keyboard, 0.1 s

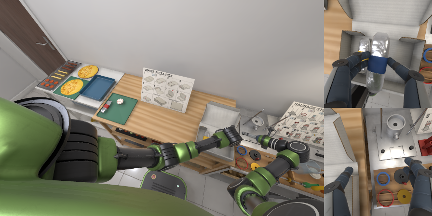R 618 774 277, 20 83 52, 93 0 -36, 117, tips 0 -67 145, 12 67 147, -12 66 147. L 396 792 273, -6 92 38, 94 18 -29, 36, tips 0 27 145, 12 -25 146, -12 -27 146. Base. Camera 1737, 0 84 55, 100 0 0

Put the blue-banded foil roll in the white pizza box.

R> x1 L> f10 x15
